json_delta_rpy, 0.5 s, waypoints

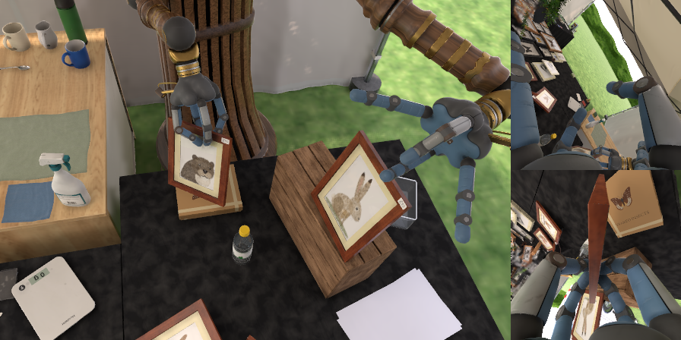R 479 -233 295, 61 -1 -79, 4 100 1, 16, tips 0 -21 175, 15 1 170, 1 14 170, -19 -5 173. L 906 -52 631, 9 -99 -11, 21 -9 97, 60, tips 0 40 178, 146 0 158, 0 -40 179, -146 0 158. Camera 1116 -469 1154, -47 30 -83, 44 89 7

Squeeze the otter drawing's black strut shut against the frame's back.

{"right": {"position": {"x": -29.6, "y": 11.8, "z": -44.7}, "rotation": {"roll": -15.7, "pitch": -9.8, "yaw": 12.9}, "grip": 0.01, "thumb": {"thumb_x": 3.0, "thumb_y": 9.8, "thumb_z": -5.2}, "index": {"index_x": -20.0, "index_y": -15.0, "index_z": -17.0}, "middle": {"middle_x": -12.5, "middle_y": -19.8, "middle_z": -16.8}, "ring": {"ring_x": 11.0, "ring_y": 18.0, "ring_z": -7.0}}, "left": {"position": {"x": -0.1, "y": 0.2, "z": 0.2}, "index": {"index_x": 0.0, "index_y": 0.0, "index_z": 0.2}, "middle": {"middle_x": -0.4, "middle_y": -0.7, "middle_z": -0.6}, "ring": {"ring_x": -0.1, "ring_y": 0.0, "ring_z": -0.1}}}
